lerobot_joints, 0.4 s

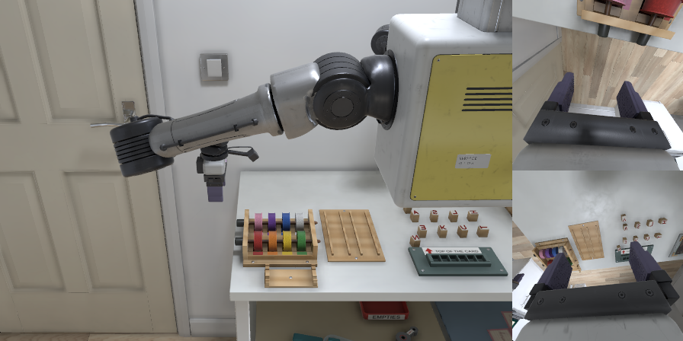R joints 75 9 -75 82 -107 100 -110, 541 33 329, 0 0 -100, 0 -100 0, 94. L joints 8 73 -31 106 66 -74 -66, 378 484 150, 0 0 -100, -100 1 0, 70. Torso joints 588. Base. Camera -732 363 824, 87 1 -49, 0 -100 -1
{"right_j1.pos": 74.7, "right_j2.pos": 8.6, "right_j3.pos": -75.2, "right_j4.pos": 82.2, "right_j5.pos": -106.9, "right_j6.pos": 99.9, "right_j7.pos": -109.8, "right_grip.pos": 100, "left_j1.pos": 7.7, "left_j2.pos": 72.6, "left_j3.pos": -30.5, "left_j4.pos": 105.6, "left_j5.pos": 66.4, "left_j6.pos": -74.2, "left_j7.pos": -65.7, "left_grip.pos": 75, "t1.pos": 587.7, "forward.pos": 0.0, "left.pos": 0.0, "turn_left.pos": 0.0}

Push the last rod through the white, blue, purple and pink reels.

{"right_j1.pos": 74.7, "right_j2.pos": 8.6, "right_j3.pos": -75.2, "right_j4.pos": 82.2, "right_j5.pos": -106.9, "right_j6.pos": 99.9, "right_j7.pos": -109.8, "right_grip.pos": 100, "left_j1.pos": 7.9, "left_j2.pos": 73.8, "left_j3.pos": -29.9, "left_j4.pos": 105.9, "left_j5.pos": 67.8, "left_j6.pos": -74.5, "left_j7.pos": -66.2, "left_grip.pos": 75, "t1.pos": 587.7, "forward.pos": 0.0, "left.pos": -0.1, "turn_left.pos": 0.0}
